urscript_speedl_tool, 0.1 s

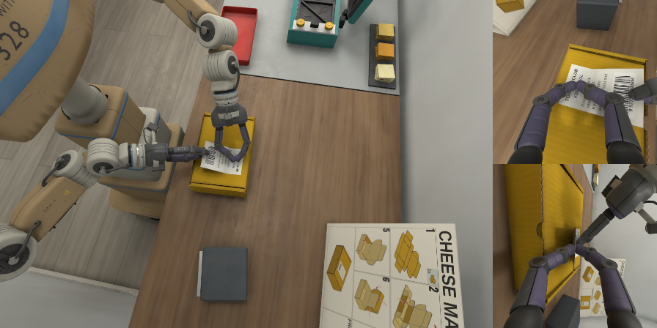R -129 619 248, 90 39 18, 40 -91 -5, 0, tips 0 -7 145, 0 6 146. L -43 638 244, 12 69 -71, -99 -1 -17, 0, tips 0 9 144, 0 -4 145. Base. Camera 724, -2 94 33, 100 2 0

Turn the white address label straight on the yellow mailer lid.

speedl(in_tool([0.001, 0.009, -0.003, 0.00, 0.00, 0.00]), a=5) # right
rq_move(255) # right
set_thumb([0.000, -0.032, 0.011]) # right
set_index([0.000, 0.045, 0.015]) # right
speedl(in_tool([-0.005, 0.002, 0.002, 0.00, 0.00, 0.00]), a=5) # left
rq_move(255) # left
set_thumb([0.000, -0.105, -0.060]) # left
set_index([0.000, 0.147, -0.103]) # left
set_base([0.000, 0.000, 0.00])
